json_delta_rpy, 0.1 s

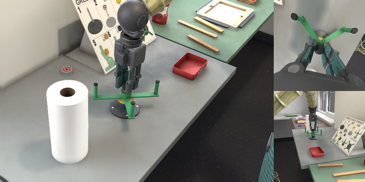R 651 -20 108, 0 0 -100, -97 24 0, 28. Camera 300 802 779, 28 -74 -62, -90 -42 9

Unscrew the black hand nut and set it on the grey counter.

{"arm": {"position": {"x": 0.7, "y": -0.3, "z": 0.0}, "rotation": {"roll": -0.1, "pitch": -0.4, "yaw": 12.0}, "grip": 0.18}}
